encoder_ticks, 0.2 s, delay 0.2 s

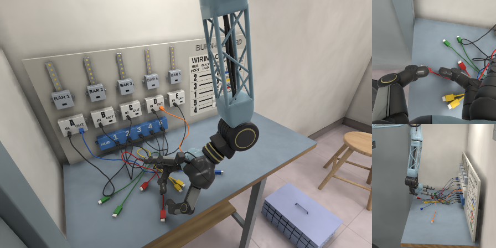R joints -27 78 -8 110 -63 -60 72, 502 370 54, -2 76 -65, 97 16 16, 20, tips 0 -23 158, 30 125 157, 0 21 160, -30 125 157. Torso joints 772. Camera 147 392 505, 83 -22 -51, -27 -96 -3
1735,2938,1961,3305,1331,1366,2872,20,0,-23,158,30,125,157,0,21,160,-30,125,157,772

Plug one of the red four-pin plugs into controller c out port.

1702,2964,1890,3138,989,1318,2984,20,0,-23,158,30,125,157,0,21,160,-30,125,156,773
